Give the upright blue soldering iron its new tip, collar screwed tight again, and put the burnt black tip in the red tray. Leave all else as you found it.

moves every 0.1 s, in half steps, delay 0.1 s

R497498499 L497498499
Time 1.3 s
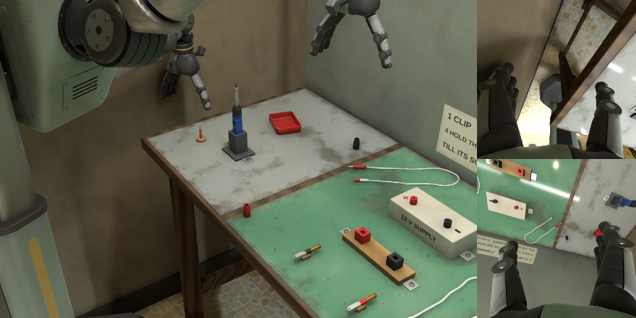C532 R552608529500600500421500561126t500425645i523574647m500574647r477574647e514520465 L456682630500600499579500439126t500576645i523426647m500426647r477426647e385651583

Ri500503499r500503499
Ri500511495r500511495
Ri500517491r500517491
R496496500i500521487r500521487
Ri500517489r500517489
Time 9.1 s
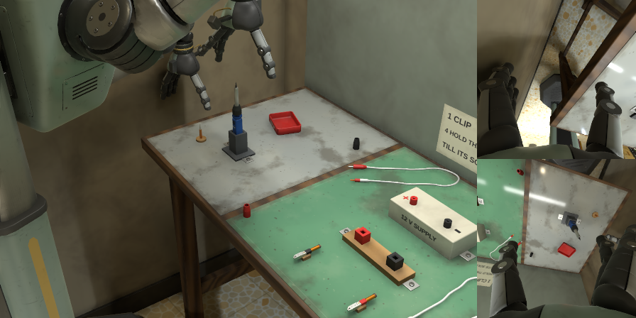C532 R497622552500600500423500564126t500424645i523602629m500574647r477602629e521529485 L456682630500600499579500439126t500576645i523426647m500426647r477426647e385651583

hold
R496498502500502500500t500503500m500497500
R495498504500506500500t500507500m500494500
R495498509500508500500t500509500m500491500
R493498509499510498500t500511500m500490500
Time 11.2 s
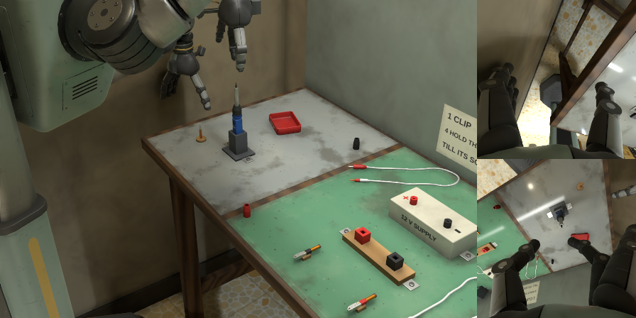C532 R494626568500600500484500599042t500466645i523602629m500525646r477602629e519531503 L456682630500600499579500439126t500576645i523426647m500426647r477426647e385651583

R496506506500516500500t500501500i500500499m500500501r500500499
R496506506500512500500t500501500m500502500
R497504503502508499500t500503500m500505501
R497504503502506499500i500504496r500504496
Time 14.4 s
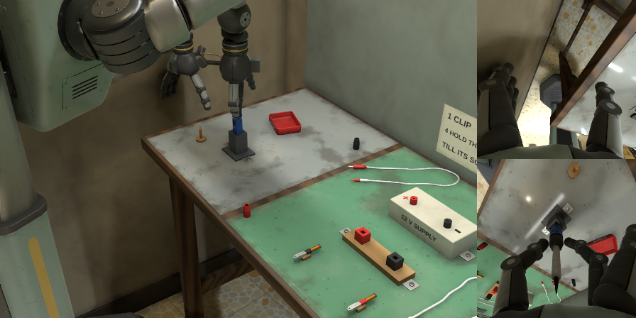C532 R493660570500600500518500598023t500479645i523602629m500519646r477602629e524550515 L456682630500600499579500439126t500576645i523426647m500426647r477426647e385651583

Rt500505500m500496500
Rt500504498m500494498
R497500499500496500500t500514494i500496504m500478491r500496504
R497500499500480500500t500523489i500494505m500465481r500494505e492492508
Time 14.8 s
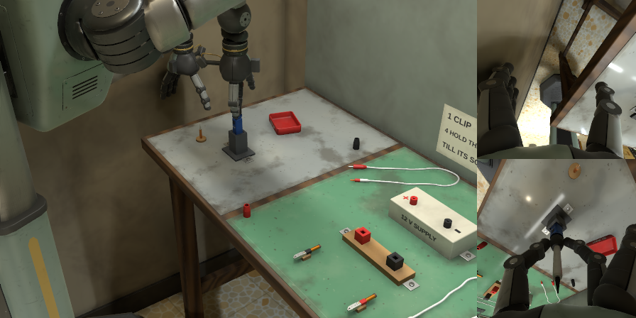C532 R493660571500600500517500599019t500482645i523602629m500518647r477602629e524550515 L456682630500600499579500439126t500576645i523426647m500426647r477426647e385651583

R497498499500460500500t500525487i500494505m500463478r500494505
R497498499500438500500t500526487i500494505m500463478r500494505
R497498499500420500500i500494505r500494505
R497496499502406499500i500493505r500493505
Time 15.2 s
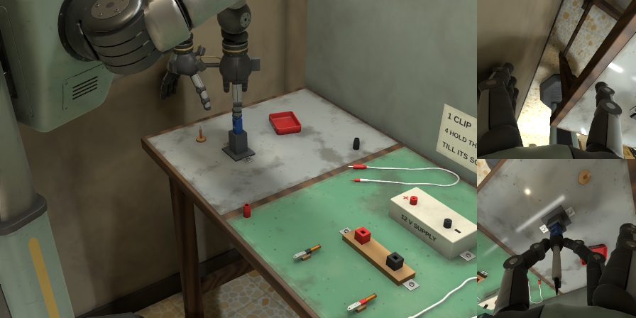C532 R493660570500600500489500599016t500483644i523596634m500516646r477596634e523548515 L456683630500600499579500439126t500576645i523426647m500426647r477426647e385651583

R497496499502396499500e497500503
R497496499499392498500
R497498499499390498500i500496502r500496502e498502505
R497498499500392500500i500495503r500495503
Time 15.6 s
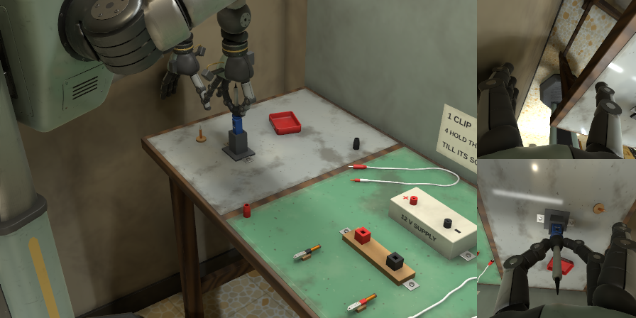C532 R493660571501600500417500556016t500483644i523589640m500516646r477589640e522547516 L456682630500600499579500439126t500576645i523426647m500426647r477426647e385651583

R499498498500392500500
R499496498499390498500i500495503r500495503e503504501
R497498499499390498500
R497498499500392500500
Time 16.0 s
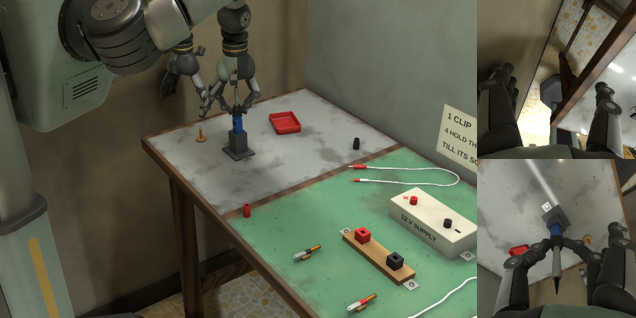C532 R493660570501600500403500477015t500483644i523584643m500516646r477584643e522547516 L455682630500600499579500439126t500576645i523426647m500426647r477426647e385651583

R497498499500390500500e502500499
R499498498502392499500
R499498498502392499500
R499496498499390498500e500506504
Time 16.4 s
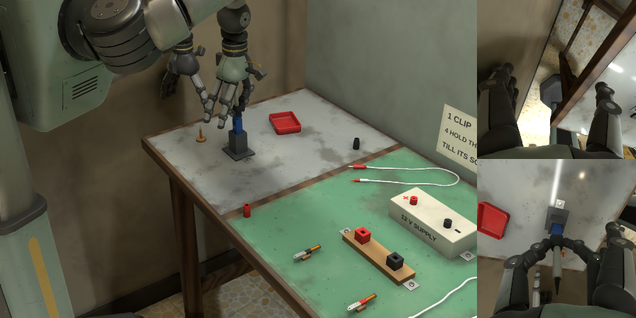C532 R493660570500600500441500419015t500483644i523582644m500516646r477582644e522547516 L455683630500600499579500439126t500576645i523426647m500426647r477426647e385651583

R497498499499392498500
R497498499500392500500
R497496499500392500500e504506498
R497498499502390499500
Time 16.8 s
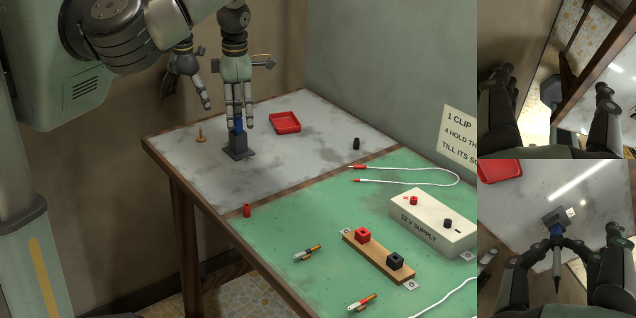C532 R493660570501600500530499404015t500483644i523582644m500516646r477582644e522547516 L456683630500600499579500439126t500576645i523426647m500426647r477426647e385651583

R499498498502390499500
R499498498500390500500e499502503
R497498499500392500500
R497498499500390500500
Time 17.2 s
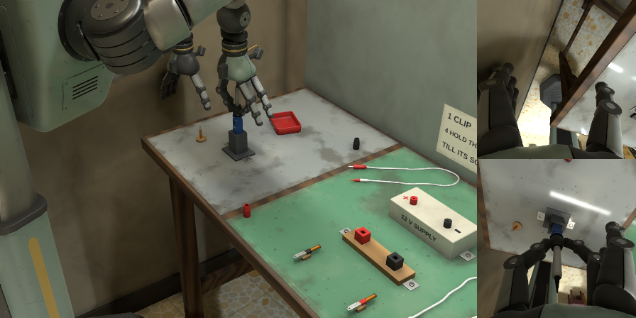C532 R493660570500600500590500457015t500483644i523582644m500516646r477582644e522547516 L455682630500600499579500439126t500576645i523426647m500426647r477426647e385651583

R498496501500398500500
R498498501500436500500
hold
hold
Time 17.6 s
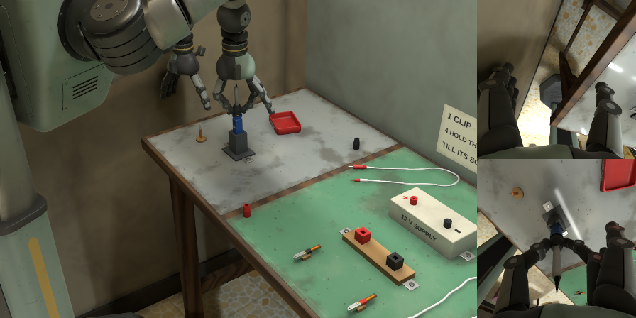C532 R493660571500600500599500513015t500483644i523582644m500516646r477582644e521545517 L456683630500600499579500439126t500576645i523426647m500426647r477426647e385651583

hold
R499498498500506500500t500513495m500479491
R499498498500510500500t500501500m500499500
R497498499500508500500t500499500m500501500
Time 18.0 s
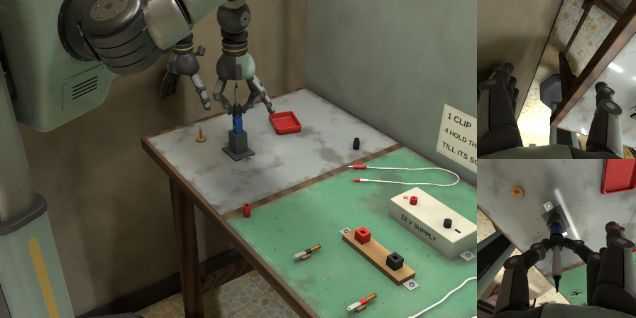C532 R493660571500600500599500512016t500483644i523582644m500516646r477582644e521545516 L456683630500600499579500439126t500576645i523426647m500426647r477426647e385651583

hold
R497498499500502500500t500499499
Rm500500499
R499498498500504500500t500498500m500502500
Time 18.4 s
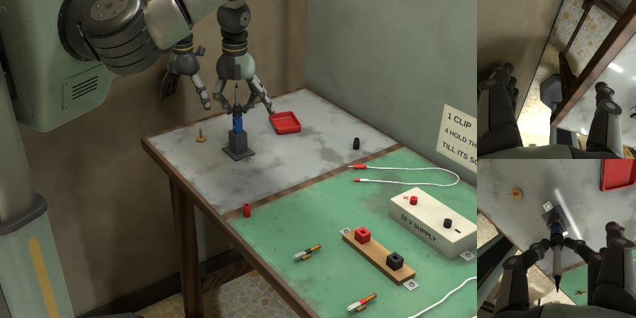C532 R493660571500600500600500509020t500480645i523582644m500519646r477582644e521545516 L456683630500600499579500439126t500576645i523426647m500426647r477426647e385651583

R499498498500514500500t500498500m500502500
R497498499500550500500t500498500
R497498499500588500500t500499500
R497500499500606500500
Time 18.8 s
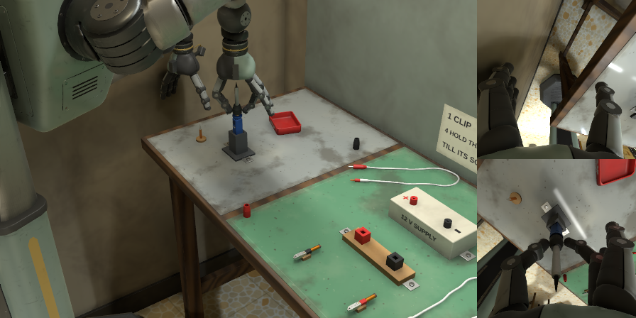C532 R493659571500600500598500483024t500479644i523582644m500520646r477582644e522547515 L455682630500600499579500439126t500576645i523426647m500426647r477426647e385651583

R497498499500612500500i500508495r500508495
R499498498500612500500t500499500i500512493r500512493e506518499
R499498498500610500500i500515490m500501500r500515490
R497500499500610500500i500511492r500511492
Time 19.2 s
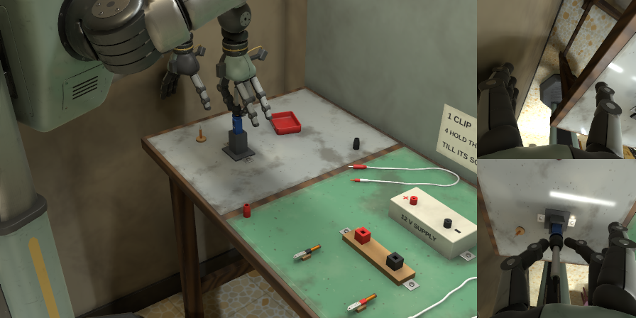C532 R493659570500600500553500415025t500478644i523590639m500520646r477590639e525551514 L456682630500600499579500439126t500576645i523426647m500426647r477426647e385651583

R497500499500610500500i500508494r500508494
R497498499500610500500i500506495r500506495e503516501
R497498499500610500500i500504496r500504496
R497498499500610500500
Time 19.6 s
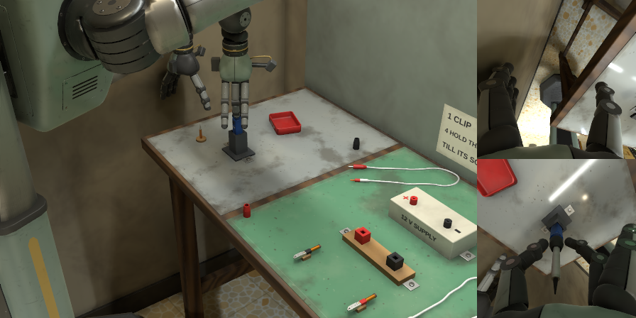C532 R493660570500600500474500404026t500478644i523601631m500521646r477601631e526556513 L456683630500600499579500439126t500576645i523426647m500426647r477426647e385651583

R499498498500612500500i500502498r500502498e504518500
R498498501500612500500i500504496r500504496
R497498499500610500500i500504496r500504496
R497498499500610500500e499500503
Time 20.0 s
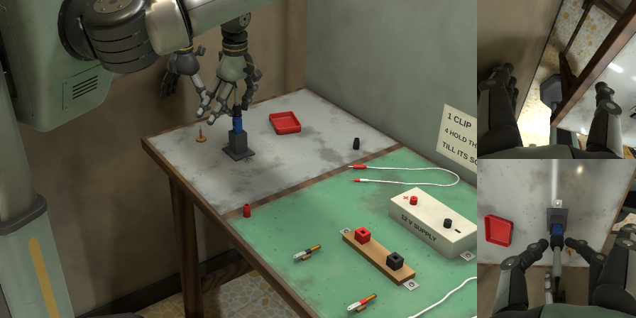C532 R493660570501600500416501446026t500478644i523599632m500521646r477599632e527558513 L456682630500600499579500439126t500576645i523426647m500426647r477426647e385651583

R499500498500610500500i500504496r500504496e495488504
R498498501500610500500i500504496r500504496
R497498499501610502500e501514502
R497498499501610502500e500496500
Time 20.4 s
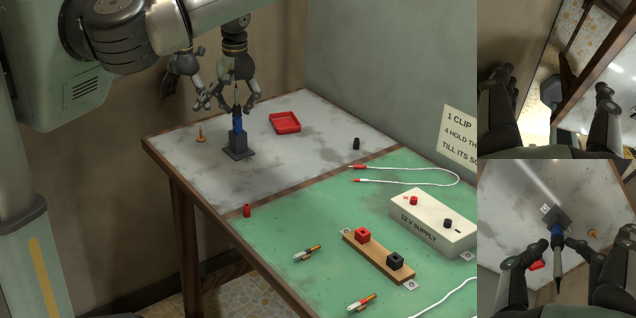C532 R493660571501600500407501536026t500478644i523599633m500521646r477599633e527559513 L455682630500600499579500439126t500576645i523426647m500426647r477426647e385651583

R499498498500610500500i500504496r500504496e497492503
R497498499500610500500
R497498499500610500500e501508502
R499498498500610500500i500504496r500504496e497492503
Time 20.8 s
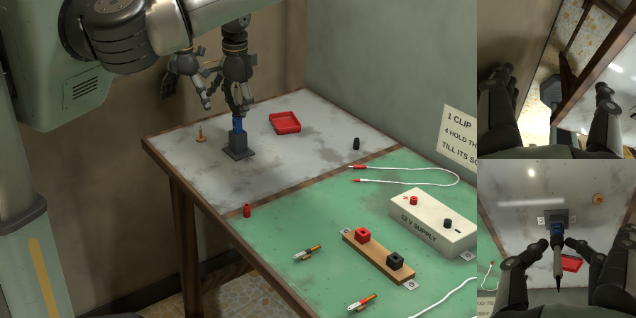C532 R493660571501600500464500593026t500478644i523599633m500521646r477598633e527559513 L455683630500600499579500439126t500576645i523426647m500426647r477426647e385651583

R497498499500602500500
R497498499500566500500
Rr500504496e499500503
Ri500504496
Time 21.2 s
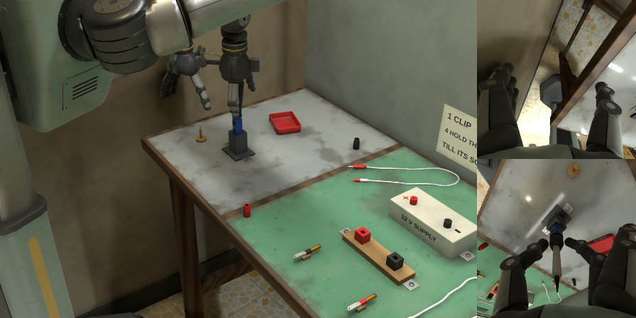C532 R493660570501600500523500597026t500478644i523598633m500521646r477598633e527559513 L456683630500600499579500439126t500576645i523426647m500426647r477426647e385651583

R497498499500500500500
hold
Rt500501500m500499500
R496498500500494500500t500504500m500496500
R494498501500488500500
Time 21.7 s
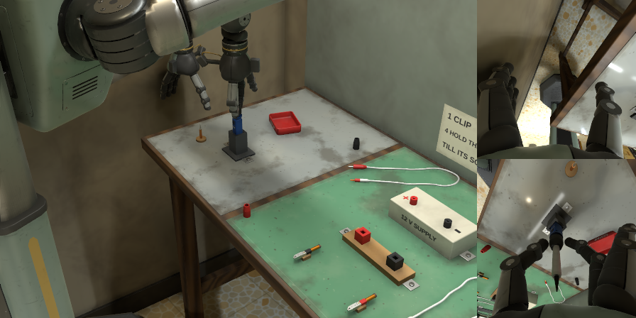C532 R493659570501600500524500597026t500478644i523598633m500521646r477598633e527559513 L456683630500600499579500439126t500576645i523426647m500426647r477426647e385651583

Rt500504500m500496500
R497500499500496500500t500499500m500499500
Rt500503499i500504497m500494498r500504497
R497498499500498500500t500508497i500501499m500486495r500501499
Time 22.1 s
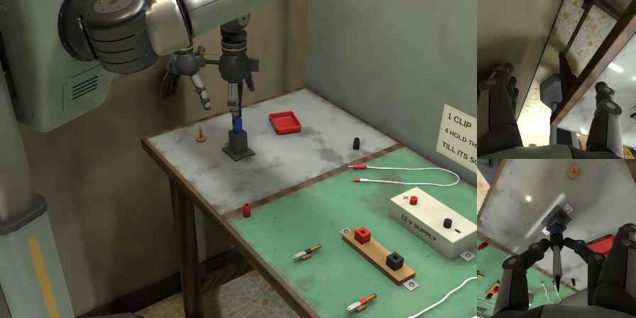C532 R493660571501600500518500598021t500480645i523598633m500519646r477598633e527559513 L456682630500600499579500439126t500576645i523426647m500426647r477426647e385651583

R497498499500496500500t500512495i500497502m500482492r500497502
R497498499500488500500i500493505m500483493r500493505
R497498499500450500500t500512496i500494505r500494505
R497498499502410499500i500493505r500493505e493484505
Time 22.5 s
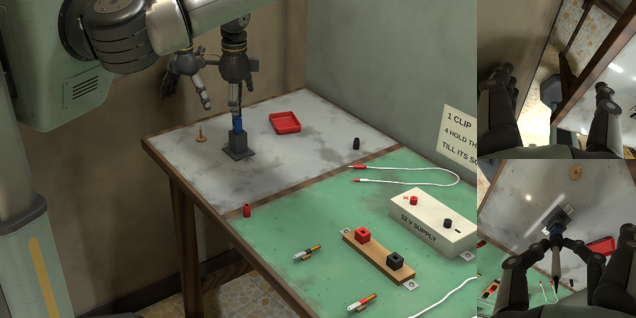C532 R493660571500600500509500600017t500481644i523595635m500516645r477595635e527558513 L456683630500600499579500439126t500576645i523426647m500426647r477426647e385651583

R497498499502392499500i500493504r500493504
R497496499500390500500i500494504r500494504
R497498499499390498500i500494504r500494504e492482508
R497498499499390498500i500493504r500493504
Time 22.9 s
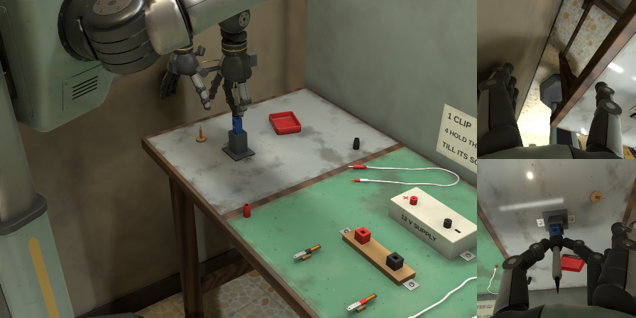C532 R493660571500600500434500575017t500481644i523588640m500516646r477588640e525554514 L456682630500600499579500439126t500576645i523426647m500426647r477426647e385651583

R497496499500390500500i500496502r500496502
R497498499500388500500e492482506
R497498499500390500500i500498501r500498501
R497498499500388500500e489478509
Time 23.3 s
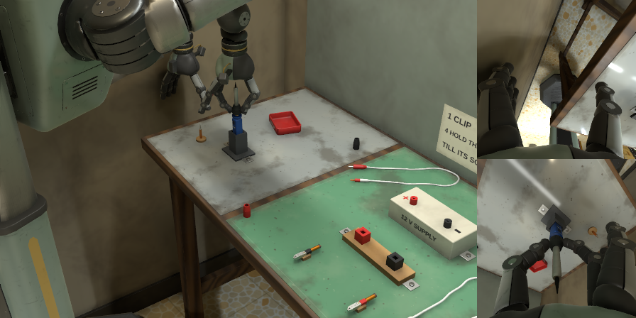C532 R493660571500600500400500502017t500481644i523583643m500516646r477583643e524550515 L456683630500600499579500439126t500576645i523426647m500426647r477426647e385651583

R497498499500390500500
R497498499502390499500
R497498499502390499500
R497498499499388498500e496500506
